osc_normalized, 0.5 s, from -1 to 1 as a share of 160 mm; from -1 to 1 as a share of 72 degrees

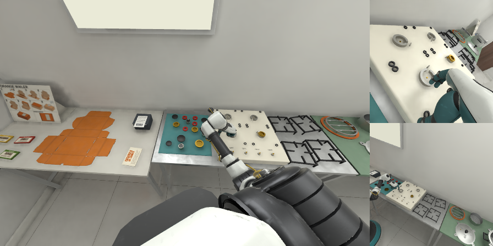R 372 -472 107, 1 0 -100, -12 -99 0, 76, tips 15 2 124, 24 92 125, 6 92 125, -10 40 66, -21 39 59. Base. Head -26 49. Camera 61 -39 760, 59 -28 -75, -44 -90 0

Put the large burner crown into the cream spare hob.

[0.269, 0.691, -0.219, -0.001, 0.003, -0.045, -0.57, 0.000, 0.000, 0.000, 0.000, 0.000, 0.000, 0.000, 0.000, 0.000, 0.000, 0.000, 0.000, 0.000, 0.000, 0.000, 0.000, 0.000, 0.000, 0.000, 0.000]
